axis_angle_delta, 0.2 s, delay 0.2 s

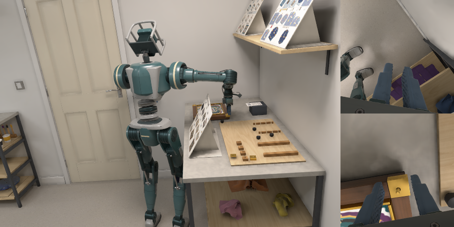R 378 -459 55, 0 1 -100, -92 -38 0, 41. L 522 240 82, 0 -1 -100, 84 -55 0, 16. Base. Camera -1557 -881 770, 85 41 -33, 39 -91 -11

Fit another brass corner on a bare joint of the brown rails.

right position: 2.3 -2.4 3.2; rotation: 0.00 0.00 1.00 37.8; gripper: 3.6
left position: 0.0 0.0 0.0
base: 0.0 0.0 0.0
